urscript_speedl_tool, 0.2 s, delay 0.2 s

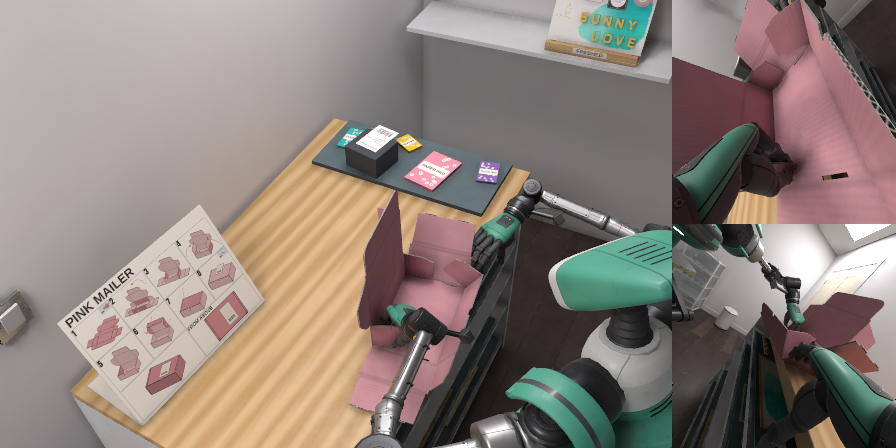R 286 1314 1198, -37 86 -35, -61 -51 -61, 96, tips 16 -17 119, 21 117 115, 6 120 113, -13 124 110, -29 120 89. L 33 1295 963, -39 92 2, -3 1 -100, 0, tips 11 -36 124, 20 -49 125, 4 -50 124, -12 -50 122, -28 -51 110. Base. Camera 2173, -6 69 72, 100 8 0

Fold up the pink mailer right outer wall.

speedl(in_tool([-0.021, 0.086, -0.029, -0.04, 0.04, -0.05]), a=5) # right
rq_move(28) # right
set_thumb([0.000, 0.039, 0.002]) # right
set_index([0.000, -0.019, 0.011]) # right
set_middle([0.001, -0.018, 0.009]) # right
set_ring([0.000, -0.017, 0.009]) # right
set_little([0.003, -0.016, 0.017]) # right
speedl(in_tool([0.000, 0.000, 0.000, 0.00, 0.00, 0.00]), a=5) # left
rq_move(255) # left
set_thumb([0.000, 0.000, 0.000]) # left
set_index([0.000, 0.000, 0.000]) # left
set_middle([0.000, 0.000, 0.000]) # left
set_ring([0.000, 0.000, 0.000]) # left
set_little([0.000, 0.000, 0.000]) # left
set_base([0.000, 0.000, 0.00])
